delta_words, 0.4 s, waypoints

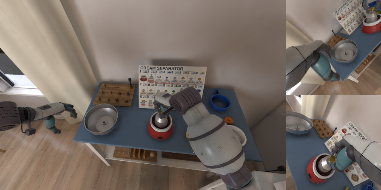R 66 624 406, 0 100 0, -41 0 91, 24, tips 21 36 153, 34 81 154, 9 81 155. L -422 590 339, 0 100 0, -42 0 -91, 76, tips 21 -9 153, 34 -106 154, 9 -106 154. Base. Camera 810, -4 76 65, 100 6 0

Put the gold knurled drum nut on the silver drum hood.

R left 1 down 8 near 1 close 15t499505499i499500500m500496499 L open 1t500500500i500500500m500500500 B500500500
